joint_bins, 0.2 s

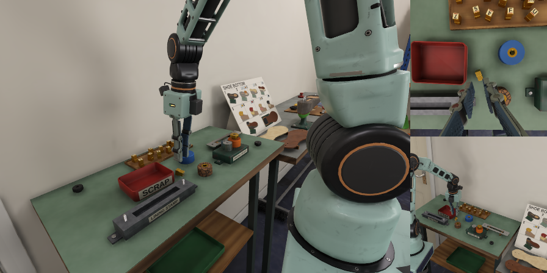R joints -14 9 -37 123 13 44 -29, 414 -125 83, 13 1 -99, -2 -100 -1, 21. Torso joints 311. Base. Camera 92 330 343, 44 -82 -36, -89 -45 -5

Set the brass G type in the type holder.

137 136 133 136 141 113 99 39 128 128 128 128
